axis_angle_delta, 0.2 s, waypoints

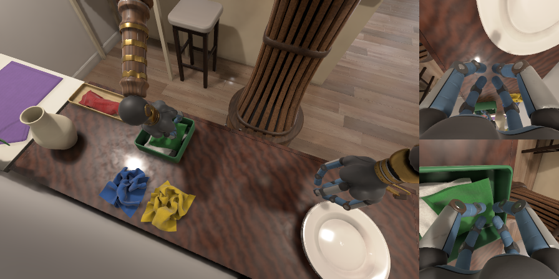R 680 -404 55, -46 1 -89, -62 72 32, 27, tips 0 -23 179, 23 0 178, 0 23 179, -23 0 179. L 756 187 116, 9 -30 -95, 73 67 -14, 24, tips 0 22 179, 22 0 179, 0 -22 179, -22 0 179. Base. Camera 1036 -112 745, -44 -15 -88, -35 93 2

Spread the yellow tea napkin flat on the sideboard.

right position: -0.5 0.0 1.2; rotation: -0.55 -0.82 0.19 0.2; gripper: 2.6; thumb: 0.0 0.1 0.0; index: 0.1 0.0 0.0; middle: 0.0 0.0 0.0; ring: 0.0 0.0 0.0
left position: 0.0 0.0 0.0; rotation: -0.96 -0.26 0.02 0.1; gripper: 2.4; thumb: 0.0 0.0 0.0; index: 0.0 0.0 0.0; middle: 0.0 0.0 0.0; ring: 0.0 0.0 0.0
base: 0.0 0.0 0.0
